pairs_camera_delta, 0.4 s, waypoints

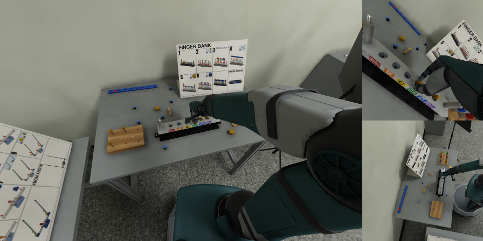R 64 -8 692, 0 61 79, -25 -77 59, 6, tips 15 32 124, 16 61 126, 7 45 62. Base. Head 5 53. Camera 1424, 0 -61 -79

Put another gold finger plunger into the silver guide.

position x=+0 y=-2 z=-2 grip=+3 thumb thumb_x=+0 thumb_y=-1 thumb_z=+0 index index_x=-1 index_y=+5 index_z=+0 middle middle_x=+0 middle_y=-1 middle_z=+8
